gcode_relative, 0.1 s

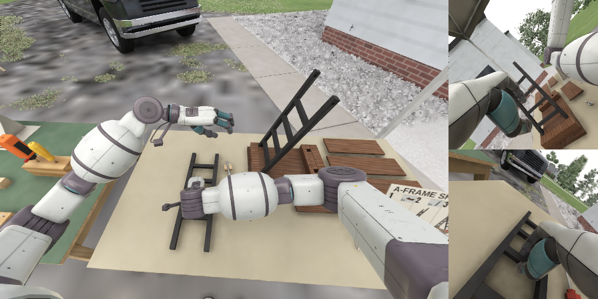R 486 147 749, 0 0 -100, 99 11 0, 12, tips 22 42 153, 29 75 154, 6 73 154. L 618 43 1043, 30 -52 -80, 1 84 -54, 44, tips 21 -26 153, 30 -90 154, 6 -90 154. Base. Head 4 50. Camera 174 5 1473, 64 4 -77, 6 -100 0

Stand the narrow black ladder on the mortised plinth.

T1 G91 G1 X-0.2 Y-0.1 Z12.3 A0.0 B0.0 C0.0 S0.0
